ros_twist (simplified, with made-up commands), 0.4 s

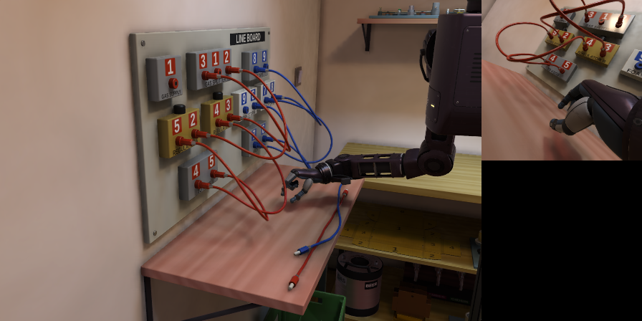R 432 -265 53, 52 41 -75, 74 23 63, 12, tips 13 22 104, 13 57 105, 5 37 62, -9 33 55, -18 33 49. Base. Camera 298 962 547, 21 -93 -30, -98 -22 0

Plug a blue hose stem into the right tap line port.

twist: {linear: {x: -0.181, y: -0.162, z: -0.024}, angular: {x: -0.38, y: 0.59, z: -0.40}}
gripper: {position: 0.013}
thumb: {thumb_x: 0.000, thumb_y: 0.000, thumb_z: 0.000}
index: {index_x: 0.000, index_y: 0.000, index_z: 0.000}
middle: {middle_x: 0.000, middle_y: 0.000, middle_z: 0.000}
ring: {ring_x: 0.000, ring_y: 0.000, ring_z: 0.000}
little: {little_x: 0.000, little_y: 0.000, little_z: 0.000}
cmd_vel: {linear: {x: 0.000, y: 0.000}, angular: {z: 0.000}}
